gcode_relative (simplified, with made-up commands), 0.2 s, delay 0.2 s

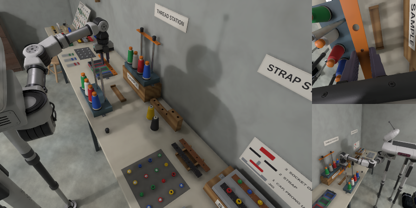R 655 429 267, 0 0 -100, 100 0 0, 21. Base. Camera 345 -571 830, 45 60 -67, 84 -54 8

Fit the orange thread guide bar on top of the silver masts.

G91 G1 X-12.1 Y-0.5 Z17.2 A0.0 B0.0 C0.0 S0.1
